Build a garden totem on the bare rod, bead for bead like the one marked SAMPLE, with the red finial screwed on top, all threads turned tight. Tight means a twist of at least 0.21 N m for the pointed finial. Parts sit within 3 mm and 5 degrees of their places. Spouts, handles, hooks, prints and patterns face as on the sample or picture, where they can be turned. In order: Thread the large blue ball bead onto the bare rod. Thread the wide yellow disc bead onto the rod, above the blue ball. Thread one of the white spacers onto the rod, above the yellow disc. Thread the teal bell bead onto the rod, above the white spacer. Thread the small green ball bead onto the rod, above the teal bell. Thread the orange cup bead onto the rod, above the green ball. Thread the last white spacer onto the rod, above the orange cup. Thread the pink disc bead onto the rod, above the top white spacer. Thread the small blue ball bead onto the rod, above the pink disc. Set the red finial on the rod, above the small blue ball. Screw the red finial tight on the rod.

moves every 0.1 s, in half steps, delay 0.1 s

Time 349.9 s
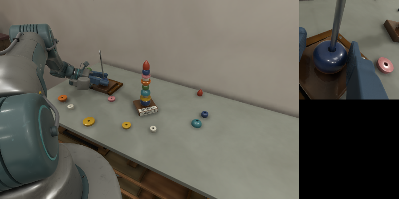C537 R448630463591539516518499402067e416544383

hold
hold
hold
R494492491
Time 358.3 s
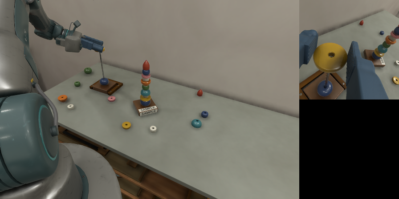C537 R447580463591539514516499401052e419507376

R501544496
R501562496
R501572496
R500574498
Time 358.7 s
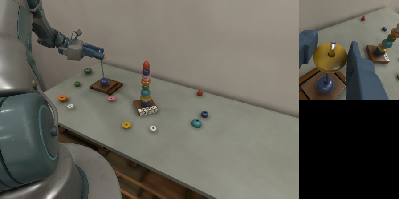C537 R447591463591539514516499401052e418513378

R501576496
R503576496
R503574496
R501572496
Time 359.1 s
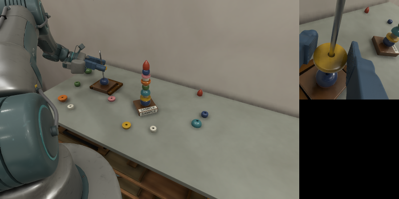C537 R447608463591539514516499401052e417525381

R501560496
R500544498
R500526498
R501514496502500502518
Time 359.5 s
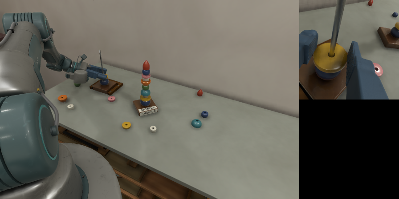C537 R447621463591539514516499401052e416537383

R501504496
R503498496500500500500
hold
hold
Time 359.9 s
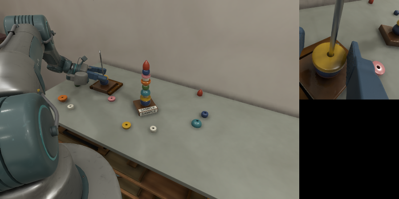C537 R447622462591539515516499401070e416538383

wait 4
R501496496
hold
hold
hold
R491492490
R481484479
R469476458500496500500
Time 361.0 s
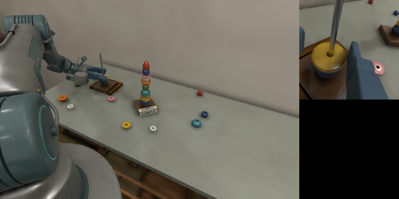C537 R446622462591539514516499401070e416538383

R466470437500494500500
R481474415500494500500
R507484402500494500478
R535494397500494500500
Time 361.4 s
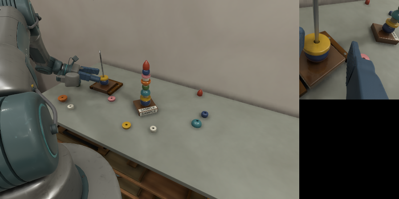C537 R440617450590539519520500402070e411523378

R554500401500494500500
R565506408
R574510412498498501500
R581512418
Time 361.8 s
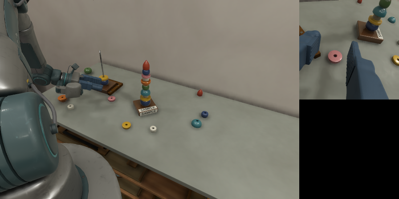C537 R450617429589538524525500403048e412508373

R585512421500500500500
R586512426
R587512428
R590512431
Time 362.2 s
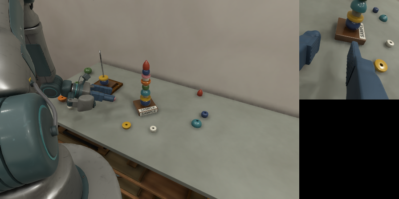C537 R468620413589539525527500404048e419503374

R590510430500504500500
R592510431498506500500
R593508432498506500500
R593508433500506500500
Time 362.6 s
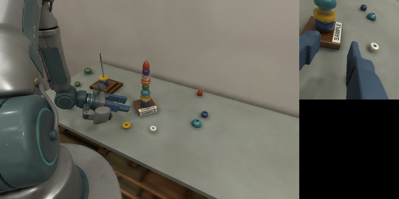C537 R487623398589539523525500403048e430503378

R591506435500508500500
R584504440500508500500
R573504447500510498500
R549508461500508498500
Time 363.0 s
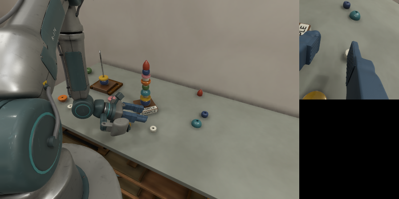C537 R506625385590540519521500402048e447505381

R527510476500506500500
R510506488
hold
hold
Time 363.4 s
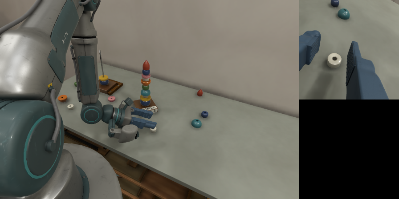C537 R514627379591539515516500401048e454508383

hold
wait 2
R502498500
hold
hold
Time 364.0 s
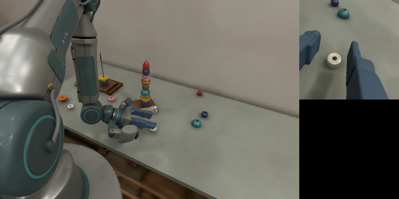C537 R514627379591539515516500401048e454508383

hold
R508502499
R518506501
R526516500
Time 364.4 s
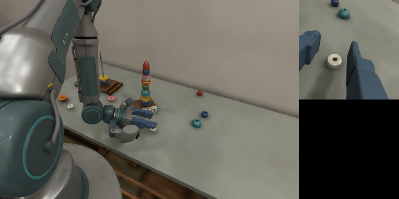C537 R515628380591539515516500401048e455508383

R526526500
R516532503
R506534503
R500526502
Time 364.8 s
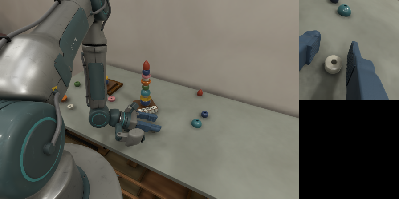C537 R519634381591539515516499401048e460514385

R500516500
hold
hold
R500498498500500500460
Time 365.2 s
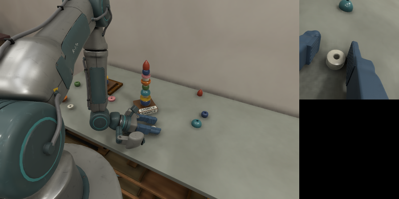C537 R519637381591539515516499401048e461518386

R500498500500500500460
R500498500500500500460
R500498498502500500473
R500498498
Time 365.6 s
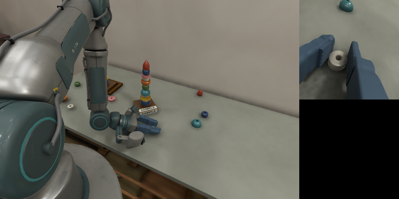C537 R519637381591539515516499401026e460518386

hold
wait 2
R498486500
R492472503
R474456514
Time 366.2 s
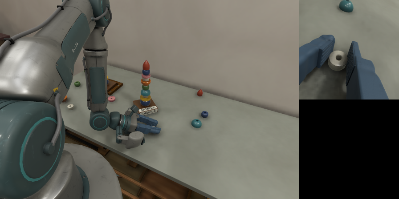C537 R519636381591539515516500401025e460517386

R454446528
R437442544
R430444555
R427448560
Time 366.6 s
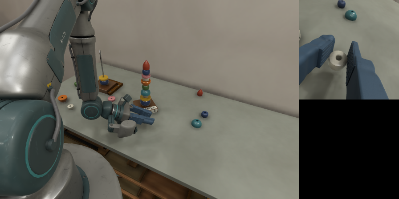C537 R510626387591539515516500401025e450506382

R428450564500500500500
R432450567
R433450569
R434448571
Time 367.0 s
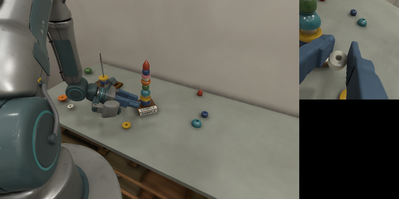C537 R494615401591539514516499401025e438496376

R436448571
R440448574
R442448574
R444444574
